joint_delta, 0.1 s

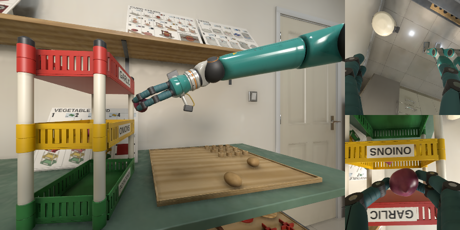R joints 88 94 -73 109 -33 29 38, 537 -204 1120, 48 76 -43, -85 53 -1, 38, tips 0 -27 145, 12 29 147, -12 28 146. L joints 99 134 -74 115 -66 101 -84, 234 522 1116, 0 0 -100, 0 -100 0, 126, tips 0 75 145, 12 -74 147, -12 -74 147. Torso joints 466. Base. Head -36 0. Camera 180 -53 1088, 81 -59 0, -59 -81 0

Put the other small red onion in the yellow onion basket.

R507456492486478468518485t500526489i500475492m500476492 L500499500499500500500500
